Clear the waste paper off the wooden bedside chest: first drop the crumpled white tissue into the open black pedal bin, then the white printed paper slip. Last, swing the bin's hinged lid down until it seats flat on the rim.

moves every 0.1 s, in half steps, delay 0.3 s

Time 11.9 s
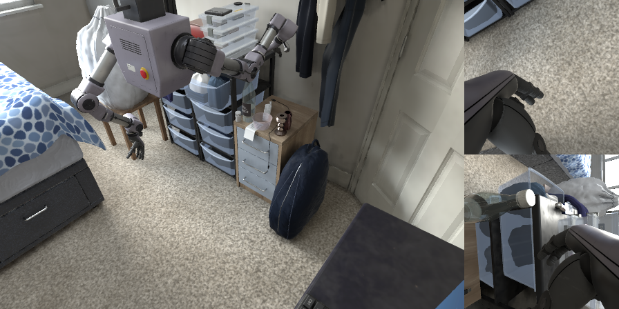C540 R548658643522579558403514518075t515502625i525591625m505592625r489540566l473538560e509641560 L347768567468575442470434431096t515512623i526395624m505394625r484394622l460398603e331655532

R500542500e500542500 L500542500e500542498
R500540500e500542502 L500542500e500542498
R500540500e500542502 L500540500e500542498
R500540500e500542502 L500540500e500542498
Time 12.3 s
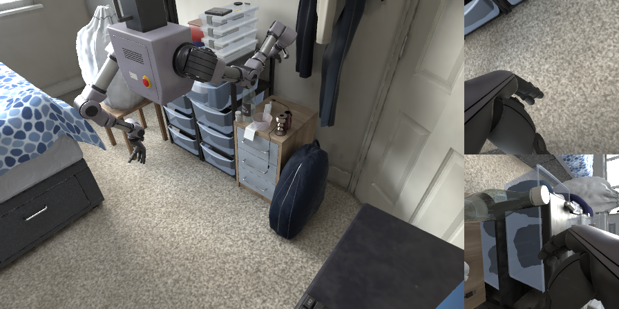C540 R548667643522579558403514518075t515502625i525591625m505592625r489540566l473538560e509650560 L347777567467575442470434431096t515512623i526395624m505394625r484394622l460398603e331664532

R498546500e500544500 L500544500e500544500
R500544500e500542500 L498544500e500544500
R500542500e500542500 L500542500e500542500
R500540500e502540500 L500542500e500542498
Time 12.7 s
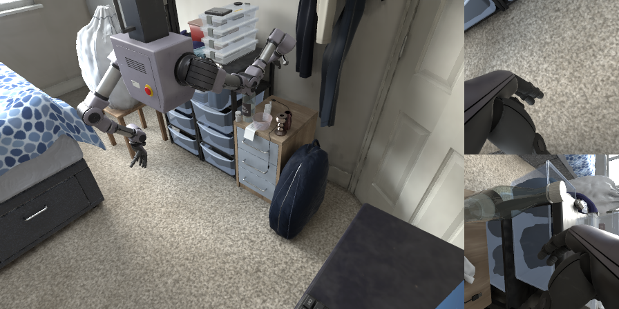C540 R548675643522579558403514518075t515502625i525591625m505592625r489540566l473538560e509659560 L347785567467575442470434431096t515512623i526395624m505394625r484394622l460398603e331673531

R500538500e500540500 L500540500e500540498
R500542500e500542500 L500542500e500542500
R500542500e500542500 L500542500e500542498
R500544500e500542500 L500542500e500542500
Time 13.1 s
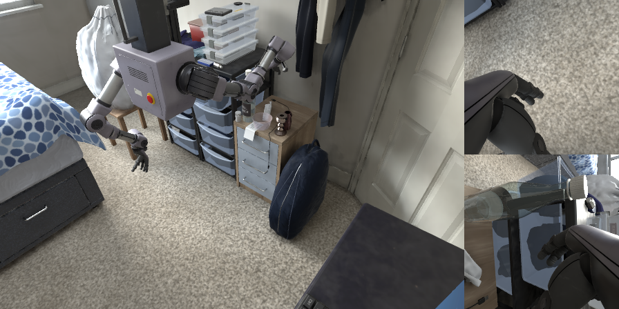C540 R548684643522579558403514518075t515502625i525591625m505592625r489540566l473538560e509667560 L347794567467575442470434431096t515512623i526395624m505394625r484394622l460398603e331681531

R500540500e500540500 L500540500e500540498
R500540500e500540500 L500540500e500540500
R500540500e500540500 L500540500e500542500
R500540500e500540500 L500540500e500540498
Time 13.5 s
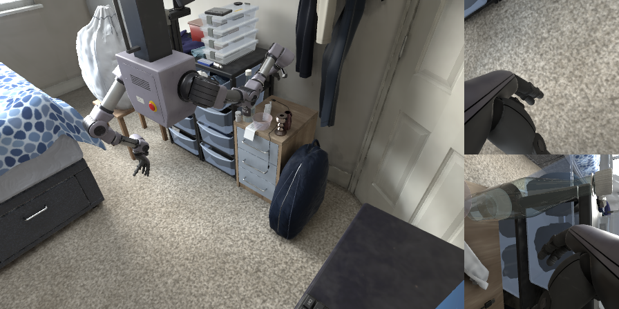C540 R548693643522579558403514518075t515502625i525591625m505592625r489540566l473538560e509676560 L347803567468575442470434431096t515512623i526395624m505394625r484394622l460398603e331690531

R500542500e500542500 L500542500e500542500
R500542500e500540500 L500542500e500542500
R500542500e500540500 L500540500e500542500
R500540500e500540500 L500540500e500540498
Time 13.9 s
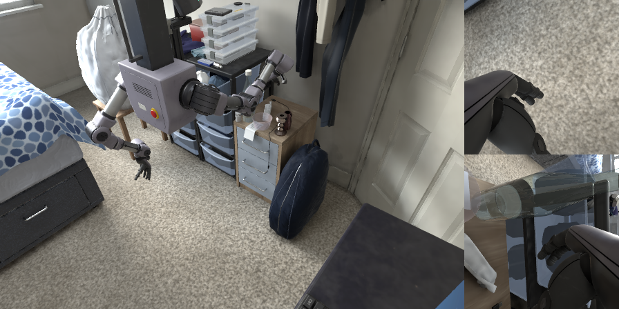C540 R548701643522579558403514518075t515502625i525591625m505592625r489540566l473538560e509684560 L347811567467575442470434431096t515512623i526395624m505394625r484394622l460398603e331698531

R500540500e500540500 L500540500e500540498
R500540500e500540500 L500542500e500542500
R500538500e502540502 L500538500e498540498
R500530500e502538502 L500530500e494536496
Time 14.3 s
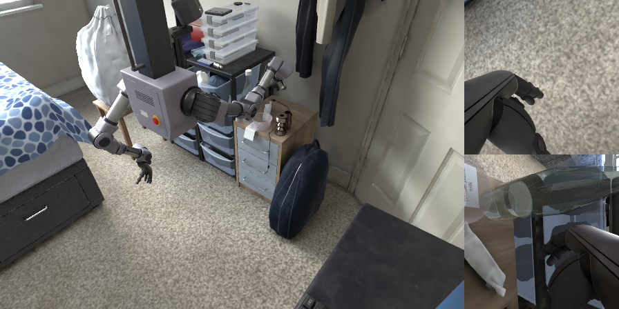C540 R548710643522579558403514518075t515502625i525591625m505592625r489540566l473538560e509693560 L347820567467575442470434431096t515512623i526395624m505394625r484394622l460398603e331707531

R500524500e502530502 L500524500e494528496
R500518500e502520502 L500518502e498520498
R500510500 L500510502
hold
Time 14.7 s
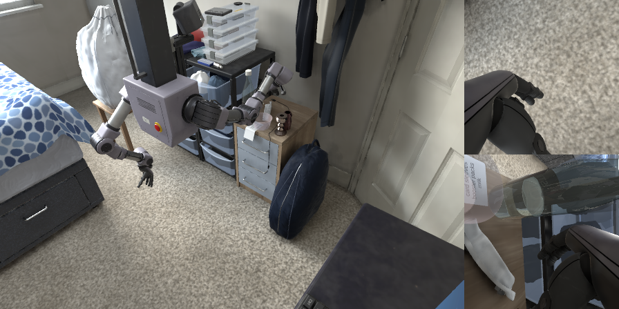C540 R548717643522578558403514518075t515502625i525591625m505592625r489540566l473538560e509701561 L347827567467575442470434431096t515512623i526395624m505394625r484394622l460398603e330714531

L500502500
hold
hold
hold
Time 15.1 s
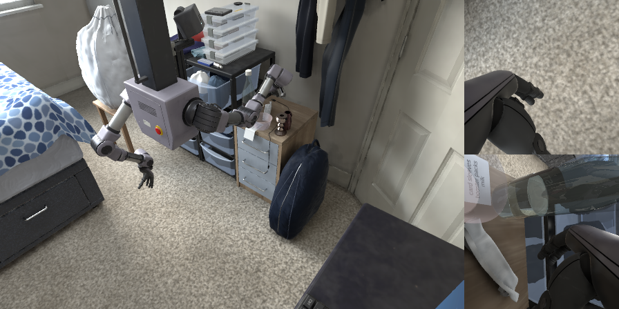C540 R548718643522578558403514518075t515502625i525591625m505592625r489540566l473538560e509702561 L347828567468575442470434431096t515512623i526395624m505394625r484394622l460398603e330715531

R498516506t500502500i500497500m500497500
R496534510498502502500t500504500i500495500m500495500
R495552516t500504500i500495500m500495500
R493560516t500504500i500495500m500495500
R493566516t500504500i500495500m500495500
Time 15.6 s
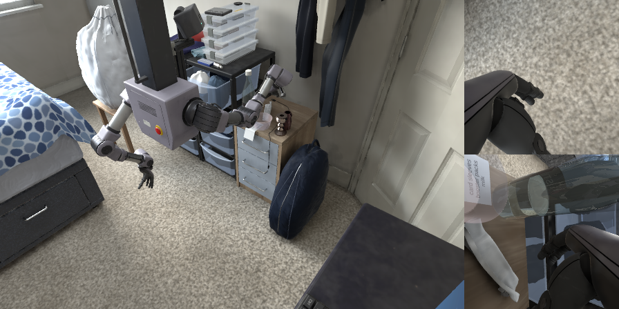C540 R548721644522579558403514519072t515503625i524590625m505590625r489540566l473538560e508702561 L347829567468575442470434431096t515512623i526395624m505394625r484394622l460398603e330715531

R494562512500502500500t500504500i500495500m500495500
R496554508t500504500i500495500m500495500
R498544506t500504500i500495500m500495500
R498532504t500504500i500495500m500495500
